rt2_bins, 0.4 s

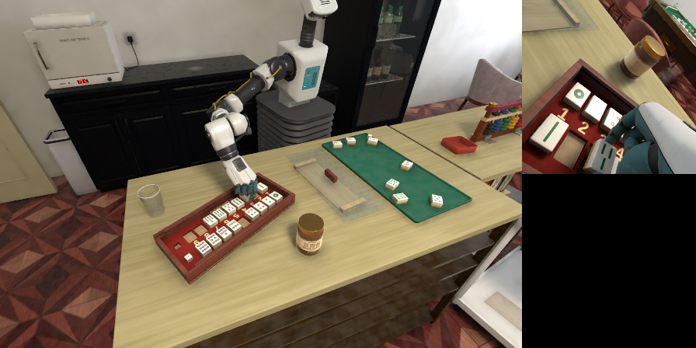R 504 -570 44, -6 -2 -100, 97 25 -6, 21, tips 15 21 124, 16 70 126, 6 45 63, -10 42 56, -22 42 51. Base. Camera 1105 -840 611, -70 38 -60, 50 87 -3

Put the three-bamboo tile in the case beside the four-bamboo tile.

0 127 128 119 129 130 126 240 128 128 128 128 128 128 128 128 128 128 128 128 128 128 128 128 128 128
